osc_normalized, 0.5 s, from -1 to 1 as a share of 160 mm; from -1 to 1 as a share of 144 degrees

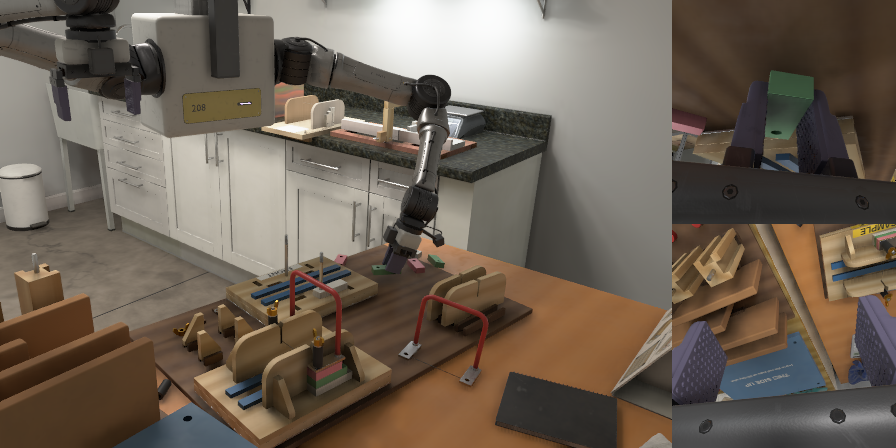R 465 -398 519, 0 0 -100, 0 100 0, 94. L 414 289 55, -16 -30 -94, 89 -46 0, 24. Base. Camera 1436 -668 698, -74 56 -36, 60 80 3

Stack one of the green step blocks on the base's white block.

[0.000, 0.000, 0.000, 0.000, 0.000, 0.000, -1.00, 0.037, -0.487, 0.486, 0.005, 0.003, 0.088, 0.98, 0.000, 0.000, 0.000]
